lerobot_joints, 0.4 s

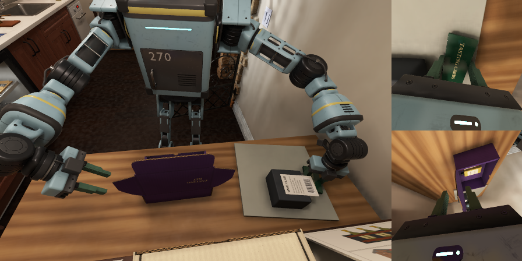R joints 85 12 -48 34 90 -93 -83, 616 -115 1028, -13 63 -76, -98 -18 2, 41. L joints 70 63 -76 55 87 -72 -19, 451 612 852, -1 0 -100, 17 99 0, 54. Torso joints 504. Base. Camera 819 153 1495, -67 -4 -74, -8 100 2
{"right_j1.pos": 84.8, "right_j2.pos": 11.7, "right_j3.pos": -48.2, "right_j4.pos": 33.8, "right_j5.pos": 89.6, "right_j6.pos": -93.4, "right_j7.pos": -82.9, "right_grip.pos": 37, "left_j1.pos": 70.4, "left_j2.pos": 62.9, "left_j3.pos": -76.3, "left_j4.pos": 54.6, "left_j5.pos": 86.7, "left_j6.pos": -71.8, "left_j7.pos": -19.1, "left_grip.pos": 49, "t1.pos": 503.8, "forward.pos": 0.0, "left.pos": 0.0, "turn_left.pos": 0.0}

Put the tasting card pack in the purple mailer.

{"right_j1.pos": 84.8, "right_j2.pos": 11.7, "right_j3.pos": -48.2, "right_j4.pos": 33.5, "right_j5.pos": 89.6, "right_j6.pos": -93.4, "right_j7.pos": -83.0, "right_grip.pos": 37, "left_j1.pos": 77.3, "left_j2.pos": 66.9, "left_j3.pos": -73.4, "left_j4.pos": 60.0, "left_j5.pos": 84.6, "left_j6.pos": -81.7, "left_j7.pos": -17.5, "left_grip.pos": 47, "t1.pos": 504.0, "forward.pos": 0.0, "left.pos": 0.0, "turn_left.pos": 0.0}
